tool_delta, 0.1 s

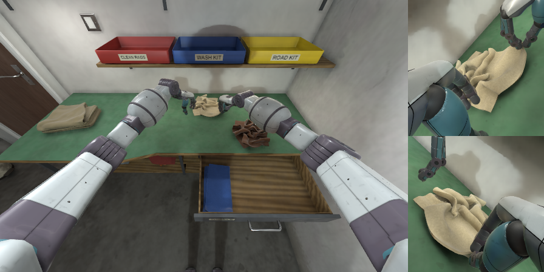R 127 613 784, -12 97 21, -43 -24 87, 0, tips 20 48 152, 26 68 153, 5 68 154. L -102 585 760, 2 100 2, -52 3 -86, 52, tips 21 -22 153, 30 -94 155, 6 -94 155. Base. Head 0 49. Camera 1464, 0 75 66, 100 0 0

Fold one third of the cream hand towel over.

R497497499t506530487i503480491m501491495 L505482509499500500500t500500500i500500500m500500500 B500500500
